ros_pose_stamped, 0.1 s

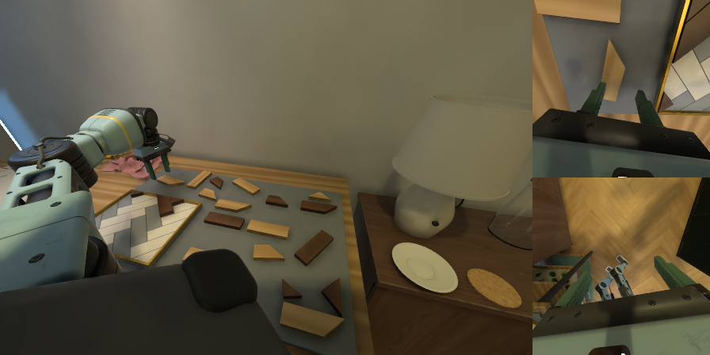R 287 -401 148, 1 -1 -100, -57 -82 0, 110. L 205 833 69, 0 0 -100, -87 -48 0, 53. Base. Head 55 32. Camera 174 73 449, 48 69 -53, 82 -57 0
right_pose: {position: {x: 0.2868, y: -0.4011, z: 0.1477}, orientation: {x: 0.954, y: -0.300, z: 0.006, w: 0.003}}
right_gripper: {position: 0.1100}
left_pose: {position: {x: 0.2050, y: 0.8330, z: 0.0694}, orientation: {x: 0.862, y: -0.508, z: -0.001, w: 0.001}}
left_gripper: {position: 0.0530}
base: {forward: 0.0000, left: 0.0000, turn_left: 0.000}
head: {pan: 0.961, tilt: 0.559}

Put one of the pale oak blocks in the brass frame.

right_pose: {position: {x: 0.2864, y: -0.4011, z: 0.1478}, orientation: {x: 0.954, y: -0.300, z: 0.007, w: 0.003}}
left_pose: {position: {x: 0.2184, y: 0.8383, z: 0.0657}, orientation: {x: 0.855, y: -0.518, z: -0.001, w: -0.003}}
head: {pan: 0.959, tilt: 0.559}
